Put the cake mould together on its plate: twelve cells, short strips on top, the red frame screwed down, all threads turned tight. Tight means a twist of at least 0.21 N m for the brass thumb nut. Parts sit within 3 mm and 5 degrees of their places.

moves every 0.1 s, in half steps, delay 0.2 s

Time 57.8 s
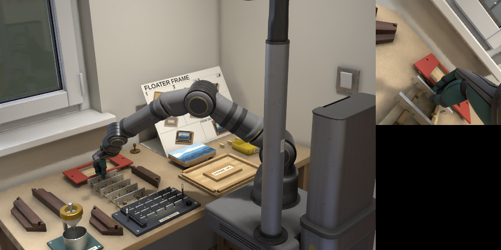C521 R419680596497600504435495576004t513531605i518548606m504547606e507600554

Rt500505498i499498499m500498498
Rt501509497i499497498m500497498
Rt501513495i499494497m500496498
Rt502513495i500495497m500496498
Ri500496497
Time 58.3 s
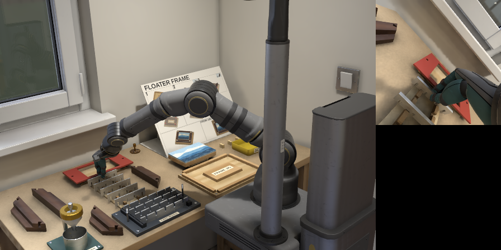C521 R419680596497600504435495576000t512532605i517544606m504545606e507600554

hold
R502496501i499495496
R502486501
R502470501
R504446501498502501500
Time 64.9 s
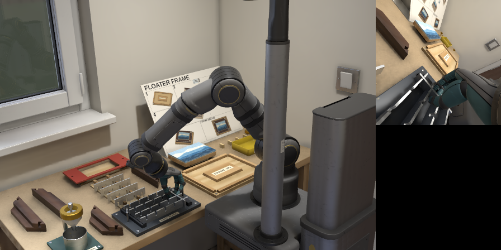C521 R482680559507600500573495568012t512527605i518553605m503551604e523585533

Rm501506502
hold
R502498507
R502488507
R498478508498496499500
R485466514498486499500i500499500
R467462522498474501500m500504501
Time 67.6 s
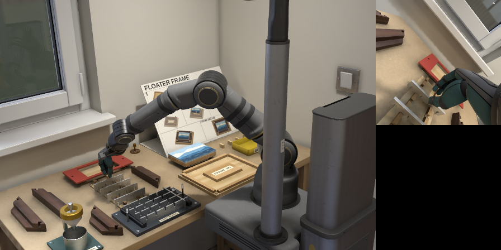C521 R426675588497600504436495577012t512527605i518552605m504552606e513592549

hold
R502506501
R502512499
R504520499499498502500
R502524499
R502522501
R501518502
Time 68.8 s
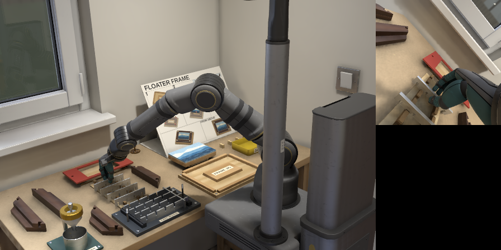C521 R426680587496600504435495576012t512527605i518552605m504552606e511594548

Rt500506500i500496500
Rt500506499i500495500m500494499
Rt500506499i500495500m500494499
Rt500501500i500495500m500499500
Rt501505498i500498499m500499499
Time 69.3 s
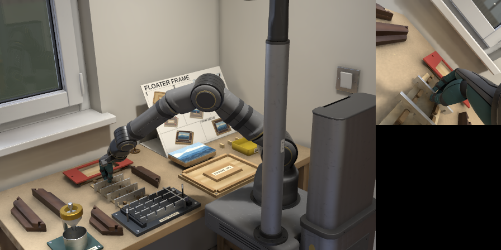C521 R426680587496600504435495576002t512532605i518547605m504547606e511594548

Rt501510496i500497497m500498498
Rt501514495i499495497m500496498
Rt501512496i499494497
hold
R501496502
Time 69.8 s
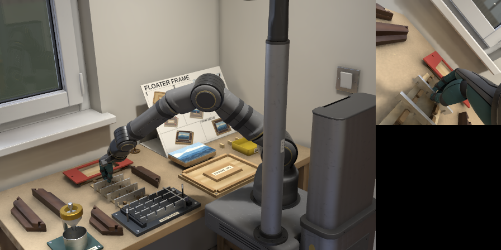C521 R426680587496600504435495576000t513534604i518546605m504546605e511594548

R501486502
R501470502
R504446501500502500500
R509428496500508500500
R530434482500526500500
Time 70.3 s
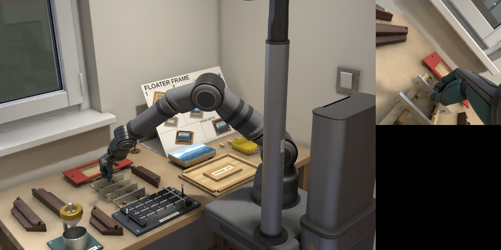C521 R426679587496600504435495576000t513534604i517546605m504546606e512593548

R554454464500548500500
R577476450500568500500
R588488442500580500500
R595494440501586498500
R597498439501588498500
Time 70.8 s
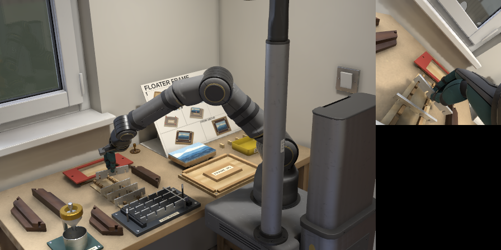C521 R432669583497600504451495587000t513534604i517546605m504546606e517588544

R597500439501588498500
R598500437501588498500
R598498437501590498500
R598498437501590498500
R597498439501590498500
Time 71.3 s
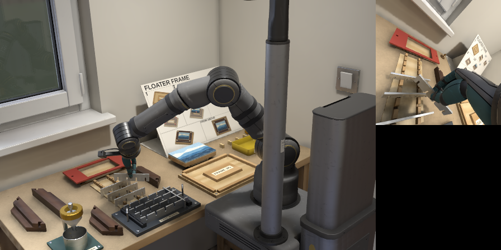C521 R450668571500600505504495600000t513534604i517546605m504546606e521586536

R595500438501588498500
R590500443499582498500
R580502448499572498500
R559510463499552498500
R538520478499534498500
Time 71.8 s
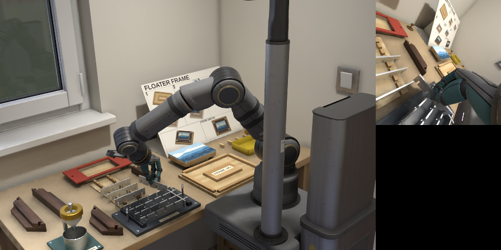C521 R468668559502600505558495581000t513534604i517546605m504546606e523586532

R520520489t500510496m500495497
R509514498500508500500
hold
hold
hold
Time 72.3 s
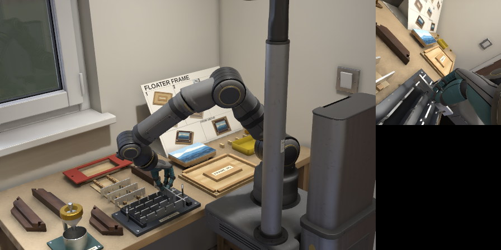C521 R475671554504600503576495565000t512534604i517546605m503546605e523586532

R501504498500494500500
R501508496500490500500
R501514496500488500500
R502518499
R502524501500494500500
R502526501
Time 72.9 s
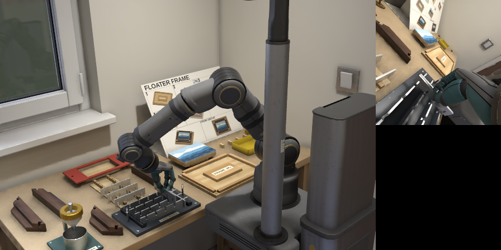C521 R476672554504600504574495567000t512534604i517546605m503546605e523586531

R502524501
R501518502
hold
hold
hold
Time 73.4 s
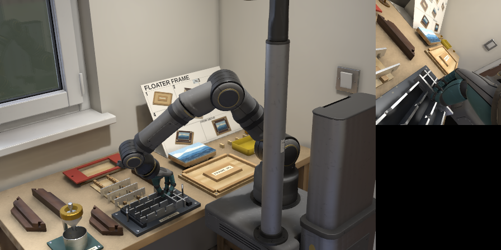C521 R476677553504600504572494569000t512534604i517546605m503546605e522587530

hold
R499504502
R499508502
R500512500
R502514501
hold
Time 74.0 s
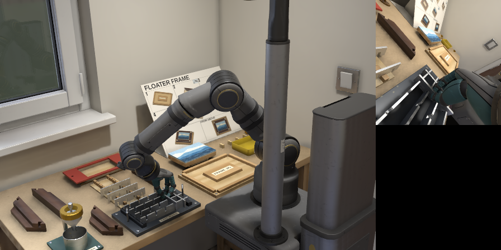C521 R476678553504600504572494569000t512534604i517546605m503546605e521588530

R501506502t500508498i500495499m500497499
Rt500503499i500498499m500499499
Rt500499500i500501500m500501500
Rt500499500m500501500
Rt500498500i500502500m500502500
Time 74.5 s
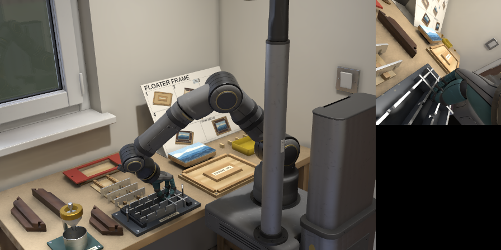C521 R476680553504600504572494569000t512533605i518546605m503546605e520588530

Rt500498500i500503500m500503500
Rt500497500i500504500m500504500
hold
hold
hold
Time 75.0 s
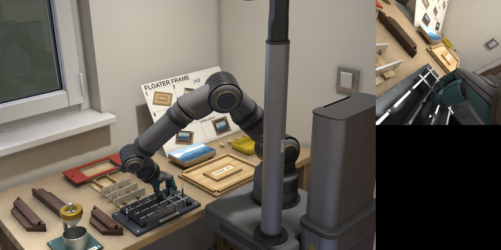C521 R476680553504600504572494569008t512530605i517551605m503550605e520588530

hold
Rt500499500
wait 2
R499486502
R497472503500498500500
R484462512500484500500i500499500
R466462523500464500500t501499500
R446472536500444500500
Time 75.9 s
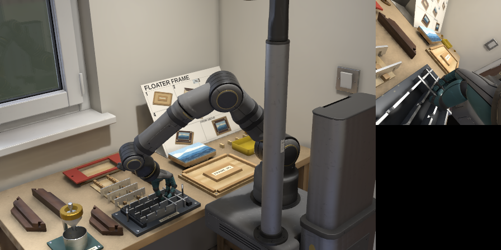C521 R475678553504600504572494570011t512528605i517552605m503551605e521588530

R429482544500428500500
R421490550500418500500i500501500
R416494553500414500500
R416494553500412500500
R415496554500412500500
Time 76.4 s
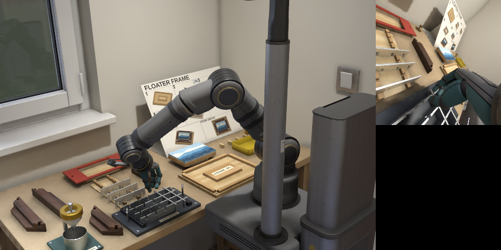C521 R464673560502600505539494592011t513527605i517551605m503551605e522587532

R416494553499412502500
R415496554499412502500
R415494554499412502500
R416494553499412502500
R421496550499418502500
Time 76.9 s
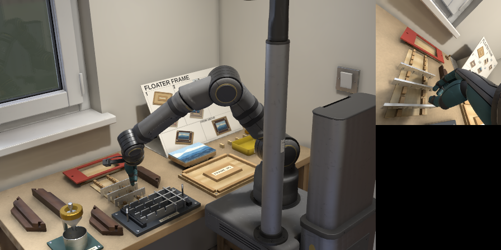C521 R448673570500600505483495598012t513527605i517552605m503551605e522586536

R429500544499426502500
R448512535499446502500
R469520522499466502500
R484520512
hold
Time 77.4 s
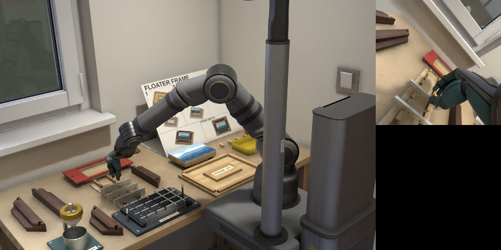C521 R434673579498600504439495579012t513527605i517552605m503551605e519586543

hold
hold
hold
R504506501
R504514501
R504520501
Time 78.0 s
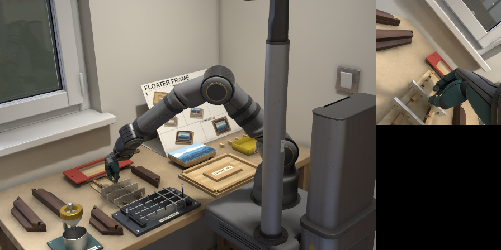C521 R432675579497600504436495576012t513527605i517552605m503551605e518588544

R504524501500498500500
R502522501
R502518501
hold
hold
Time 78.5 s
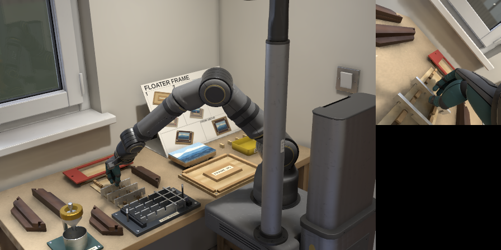C521 R433679579497600504435495576012t513527605i517552605m503551605e516589544

R501502502
Rt500503500i500498500m500498500
Rt500506500i500496500m500495500
Ri500496500
Rt500505500i500495500m500495500
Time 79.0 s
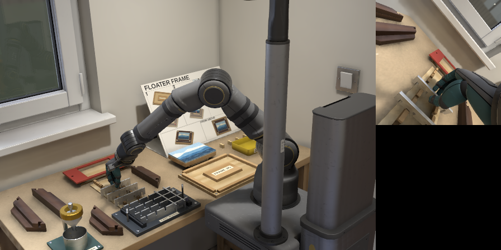C521 R433680579497600504435495576009t513529605i517551605m503550605e516589543

Rt500505500i500495500m500495500
Rt500500499i500495500m501500500
Rt500504498i500499499m500499499
Rt500509497i500497498m500498498
Rt501513496i500495497m500496498
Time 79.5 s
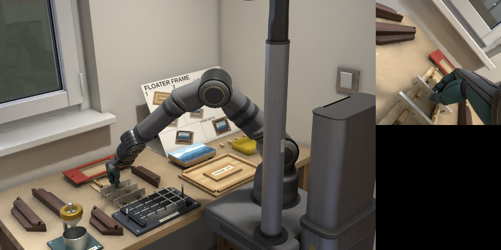C521 R433680579497600504435495576002t513532605i518546606m503546606e516589543

Rt501513496i499494498
Rm501495498
Rt501511496i499493497
Ri500493497
hold
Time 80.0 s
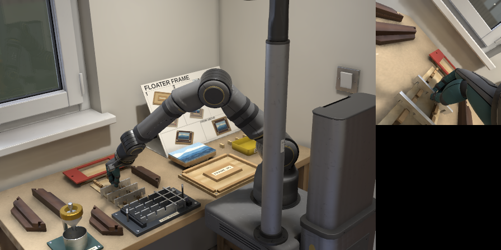C521 R433680579497600504435495576000t513534605i517546605m504546605e516589543

hold
R501486502
R502472501
R502446501499502502500
R507428498499508502500
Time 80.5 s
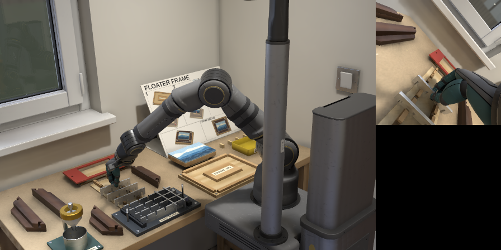C521 R433680579497600504435495576000t513534605i518546605m504546605e516589543

R522432483500528500500
R541452468500550500500
R555476454500568500500
R563490448500578500500
R568496445500584500500
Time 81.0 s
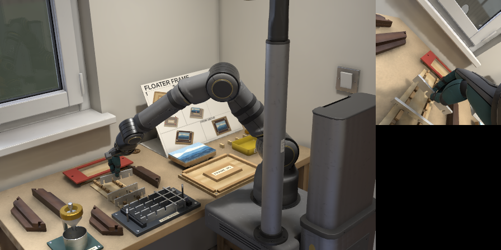C521 R436669576497600504447495585000t513534605i518546605m504546605e521585543

R570498445501586498500
R571498444501588498500
R571498444501588498500
R569498443501588498500
R571500444501588498500
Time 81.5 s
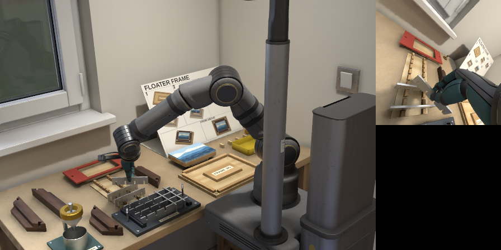C521 R449668566499600505499495600000t513534605i518546605m504546605e522586535

R571500444501586498500
R569500443499586498500
R566500446499582498500
R558502452499574498500
R543512467501554498500
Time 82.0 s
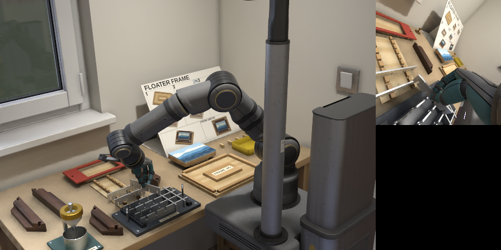C521 R462668555502600505553495585000t513534605i518546605m504546605e520588531

R529520479500536500500
R515520492
hold
R504506501
hold
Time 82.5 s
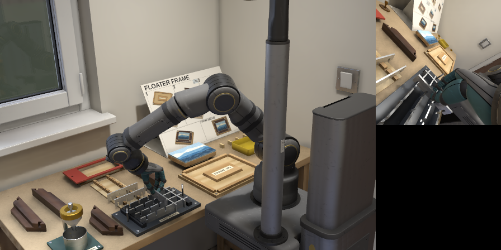C521 R469671549504600504576495565000t513534605i518546605m504546605e519590530

Rt502511496
hold
hold
R501502498499496498500
R501508496497494495500
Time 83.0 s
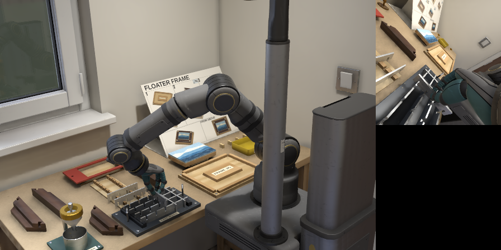C521 R469671549504600503576495564000t514534605i518546605m504546605e519590530

R502514494497492495500
R501520498
R500524500
R502526501
R502522501
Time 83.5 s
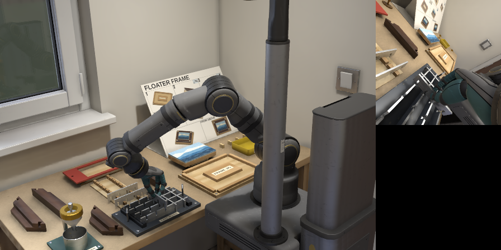C521 R469673548506600503574494567000t514534605i518546605m504545605e518591529

R502516501
hold
hold
hold
hold
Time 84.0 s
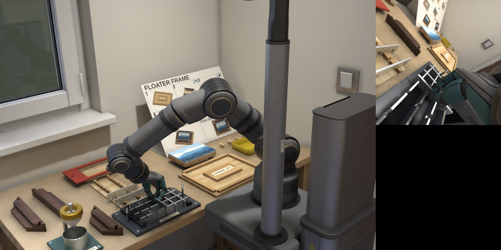C521 R469677548506600503574494567000t514534605i518546605m504546605e516592529

R501494502
R501488502
R501482502
R499480502
hold
R499490502
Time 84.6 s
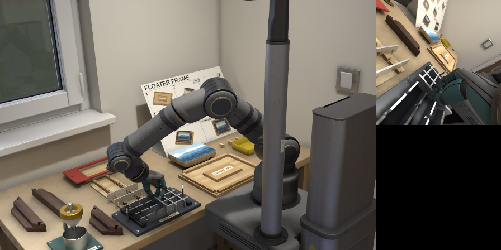C521 R469676548506600502574494567000t514534605i518546605m504545605e517592529

hold
hold
hold
R503504503499498502500
R503508503501494502500
R503512503e505500489
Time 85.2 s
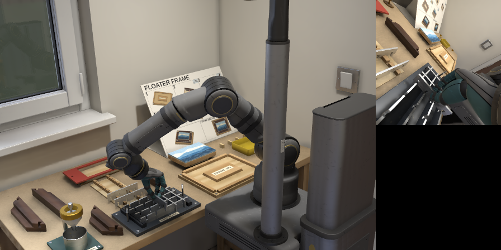C521 R469674548506600502574494567000t514534605i518546605m504545605e517591529

R502514501501494502500
R502512501
R501510502
R501506502
hold
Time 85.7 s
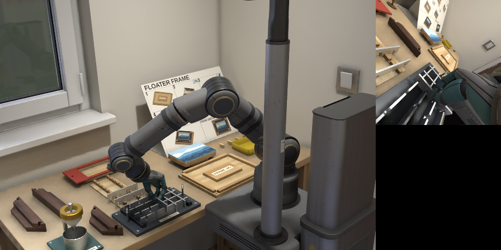C521 R469676548505600503572494570000t514534605i518546605m504545605e518591528

hold
hold
R501504502
R501508502498500499500
R501512502
R499514502
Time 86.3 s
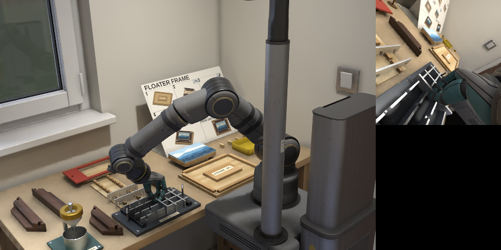C521 R469677548504600503571494570000t514534605i518546605m504545605e518591528

hold
Rt500508497i500495498m500497498
Rt500503499i500498499m500499499
Rt500499500i500501500m500501500
Rt500499500i500501500m500501500
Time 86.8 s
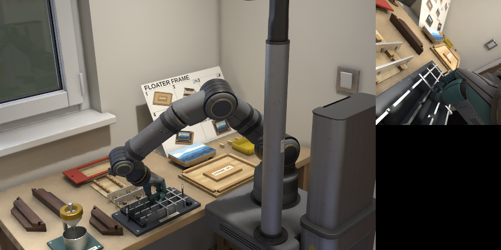C521 R469680548505600503571495570000t514534605i518546605m504545605e517592527

Rt500498500i500502500m500502500
Rt500498500i500502500m500503500
Rt500495500i500505500m500505500
Ri500503500
Rt499497500
hold
